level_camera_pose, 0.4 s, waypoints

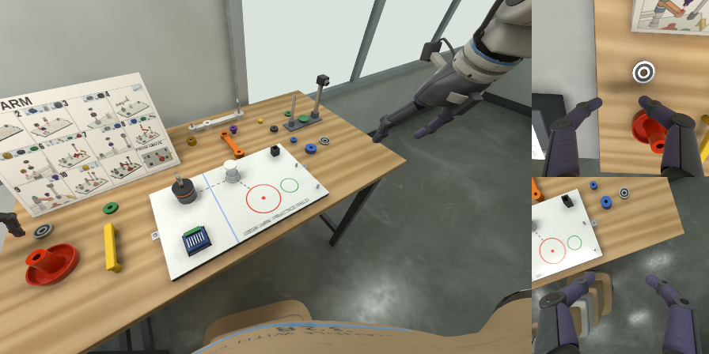R 274 243 326, -4 96 29, 99 0 15, 74, tips 0 -46 146, 0 45 147. L -618 437 185, 0 100 0, 80 0 60, 53, tips 0 35 146, 0 -35 146. Base. Head -13 49. Camera 1322, 0 75 66, 100 0 0
R568561332496596529599500515074t500500500i500500500 L345609296500600500580500560053t500500500i500500500 B500500500 E500500

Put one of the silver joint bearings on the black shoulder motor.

R568561332496596529599500515075 L345609296500600500580500560054 B505500451
